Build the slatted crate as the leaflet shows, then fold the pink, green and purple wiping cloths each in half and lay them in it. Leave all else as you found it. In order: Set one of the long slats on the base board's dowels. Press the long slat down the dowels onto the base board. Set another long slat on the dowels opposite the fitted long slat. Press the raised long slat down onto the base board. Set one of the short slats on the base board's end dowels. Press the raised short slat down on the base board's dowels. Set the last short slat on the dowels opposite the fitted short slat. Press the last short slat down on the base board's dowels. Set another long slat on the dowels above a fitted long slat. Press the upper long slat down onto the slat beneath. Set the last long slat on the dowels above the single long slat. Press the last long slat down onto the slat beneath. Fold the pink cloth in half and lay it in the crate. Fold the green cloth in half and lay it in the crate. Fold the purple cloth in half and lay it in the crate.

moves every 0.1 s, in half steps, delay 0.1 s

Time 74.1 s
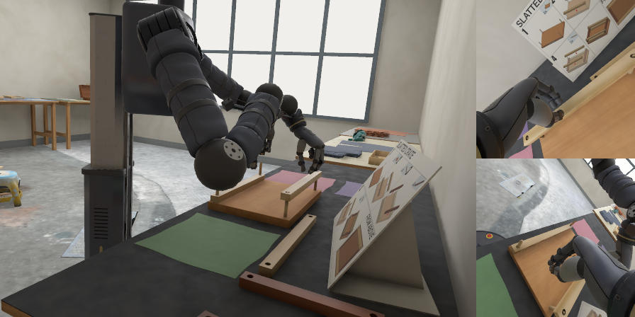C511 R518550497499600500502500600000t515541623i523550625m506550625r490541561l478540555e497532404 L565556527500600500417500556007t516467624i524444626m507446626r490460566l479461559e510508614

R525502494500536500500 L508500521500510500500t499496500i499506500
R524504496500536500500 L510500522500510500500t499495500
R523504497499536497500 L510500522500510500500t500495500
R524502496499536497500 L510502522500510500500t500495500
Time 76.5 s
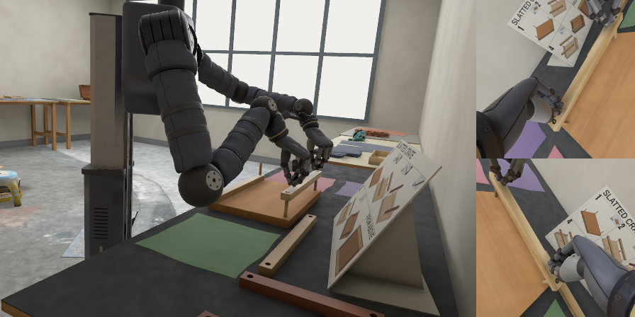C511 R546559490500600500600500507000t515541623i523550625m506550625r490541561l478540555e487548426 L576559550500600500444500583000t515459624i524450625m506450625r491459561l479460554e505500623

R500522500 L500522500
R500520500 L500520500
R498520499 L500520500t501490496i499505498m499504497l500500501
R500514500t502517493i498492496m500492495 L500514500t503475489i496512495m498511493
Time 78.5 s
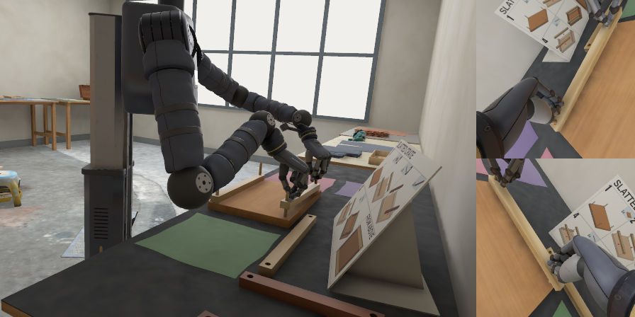C511 R546568490500600500600500507000t515543621i525550625m504549624r490543555l478542550e482549424 L576569550500600500444500583000t516456621i525449626m505452624r490458559l478460554e505504621

R500514500r500498504l501498504 L501508498r500500501
R500514500i500501501r500499503 L500510500r500500501l501500501
R500514500 L500510500m500498501
R498516499r500500501l500500501 L500510500
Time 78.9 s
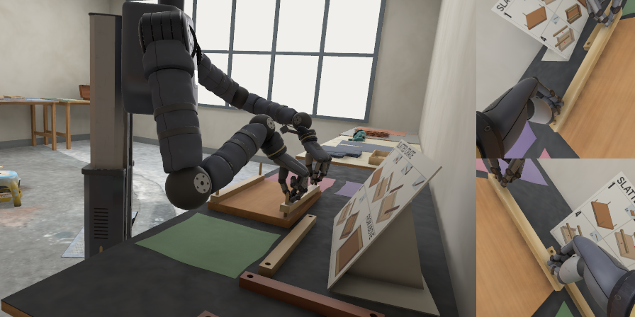C511 R547570490500600500600500507000t514542622i524549625m504549624r490542559l478540554e481549423 L575571550500600500444500583000t515456622i525449626m505452624r490458560l479460555e505505620

R500518500r500500501 L502512501
R500514500 L502512501m500498501
R500514500 L500510500
R500516500 L500506500i499501499
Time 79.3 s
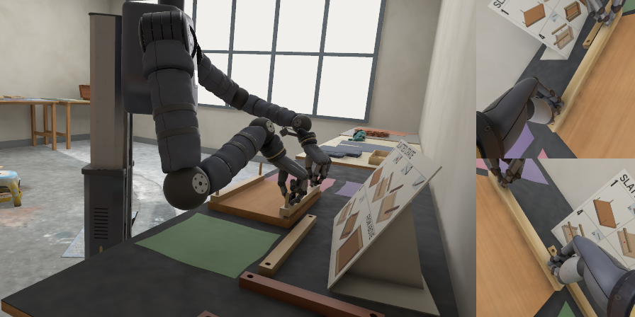C511 R546572490500600500600500507000t514541622i524549625m504549625r490542560l478540554e480549423 L576573550500600500444500583000t515456622i525449626m505451625r490458560l479460555e504506620

R500510500i501501500
Rt500501500m500501501
hold
Ri500501501
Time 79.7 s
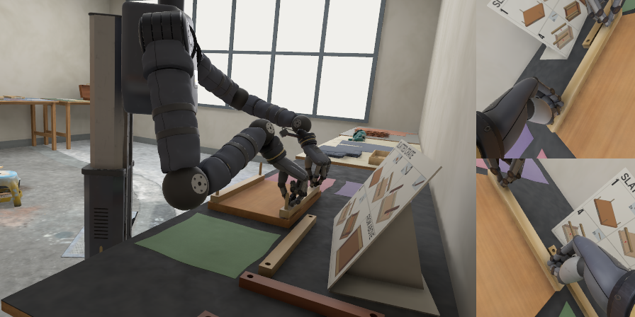C511 R547573490501600500600499507000t514541622i524548625m505549625r490542560l478540554e480549423 L576573550500600500444500583000t515457622i525450625m505451625r490458560l479460555e504506620

R498512499 L500506500
R498518499 L502512501
R500520500t500501500 L502518501i499501500
R498524499 L501524503
R498528499 L500528504
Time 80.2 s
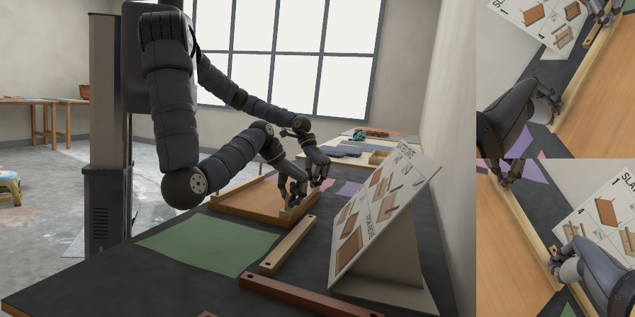C511 R547574490501600501600499507000t514541622i524548625m505549625r490542560l478540554e480549423 L576574549501600499444501583000t515457622i524451625m505451625r490458560l479460555e505507619

hold
Li501499501
Rm501501501
Li501498501
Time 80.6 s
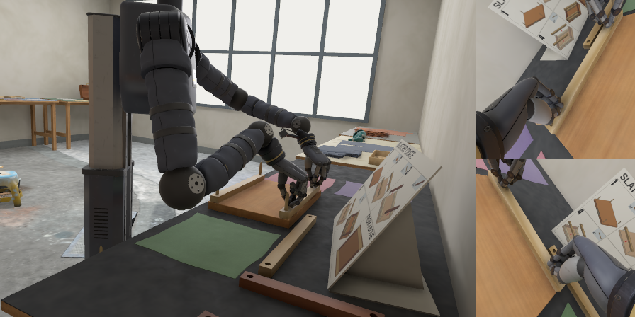C511 R547574490502600501600497507000t514541622i524547625m505548624r490542560l478540554e479549423 L576574549502600499444502583000t514458622i524453625m505451625r490458560l479460555e504507619

R498512499t500498500i501505501m500503501r500500501l501500501 L500518504
R500484500t500487502i502516503m500517503r500500502l501499502e516498503 L500502500
R503448497t499473502i502528502m500529502l501499504e529496504 L501488498
R502412490500498500500t500472501i501527501m501530500r500500502l500499504e538490504 L501480498t500500499
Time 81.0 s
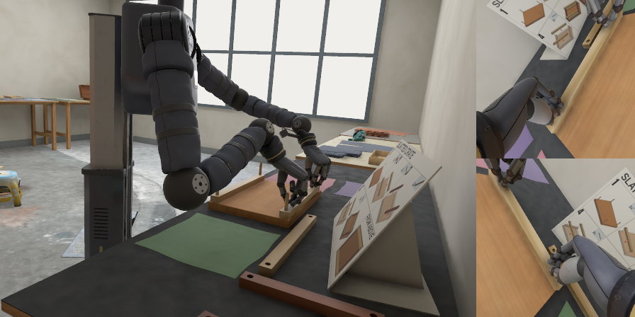C511 R547569490500600500600500507018t514530624i526562627m505563627r490542562l479539556e482549423 L576573549500600500444500583000t514458622i525450626m505450625r490458560l479460555e505507620

R492416464500492500500i499517499r500500502 L498470499t499500500m500501500
R484444425500484500500i498510499r500500502 L496466498e503478508
R482474395500480500500i498505499r500500502 L499460497
R482496384499478502500t501500501i499503499 L499454497
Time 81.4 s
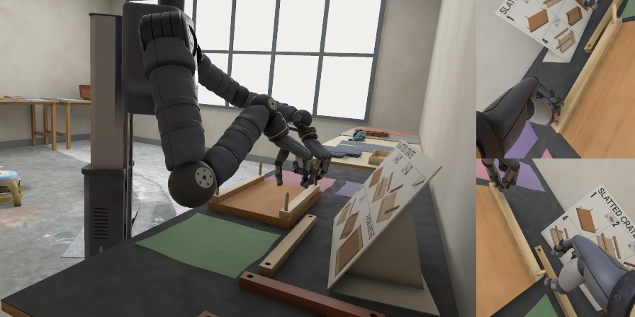C511 R544556479501600500599499515056t514511624i524580626m506583626r490541564l478539559e484545416 L576567549500600500444500583000t514458622i525450626m505451625r490458560l479460555e505504621

R480506383499478502500m500499500r500499501 L498452499i500501500
R479508385500478500500r500499501 L499450502
R482506395500478500500 L497456501t499499500i499501500m501501500
R485504412500482500500 L498468499m501501499
